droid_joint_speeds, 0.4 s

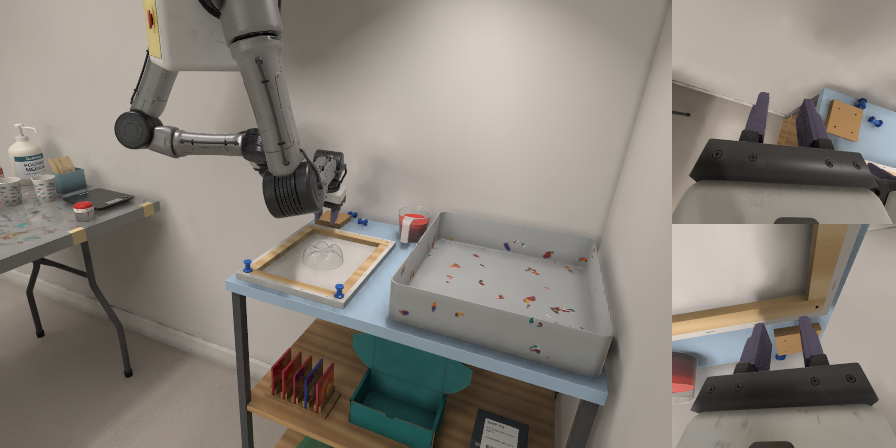R joints 8 15 -54 98 18 -74 10, 324 0 62, 11 26 -96, -70 70 11, 36. L joints -30 6 -32 120 -62 -82 -98, 242 187 154, 53 58 -61, 74 -67 0, 36. Torso joints 692. Base. Camera -182 -1059 518, 42 83 -38, 90 -44 3

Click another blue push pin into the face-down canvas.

[0.29, -0.64, 0.19, -0.76, -0.56, 0.04, 0.66, 0.61, 0.00, 0.00, 0.00, 0.00, 0.00, 0.00, 0.00, 0.62, 0.000, 0.000, 0.000, 0.000]
